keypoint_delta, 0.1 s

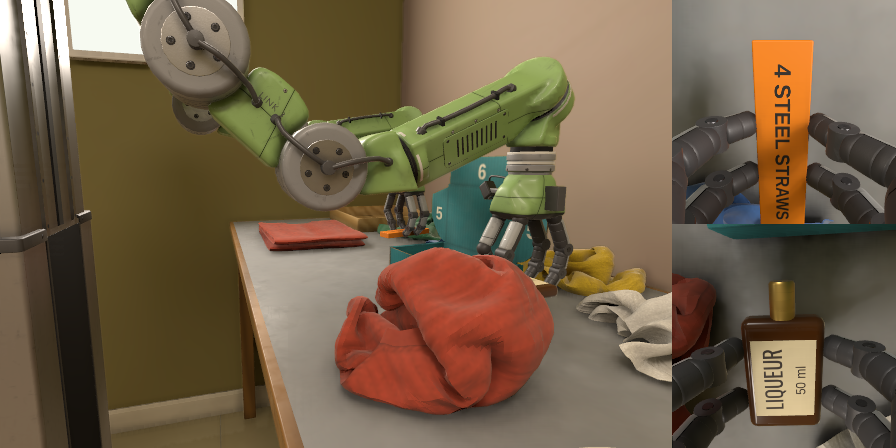R 264 164 538, 0 100 -1, 94 0 35, 46, tips 19 -31 146, 18 31 146, -18 31 147, -18 -31 146. L 174 166 975, 0 100 0, -52 0 86, 28, tips 18 21 146, 18 -24 146, -18 -23 146, -18 22 146. Base. Camera 241, 0 16 99, 100 0 0

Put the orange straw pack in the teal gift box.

R500495500514499505487499495t500506499i500491498m500491498r500507498 L500496500507500488492500513t500494498i500508498m500508498r500492498 B500500500
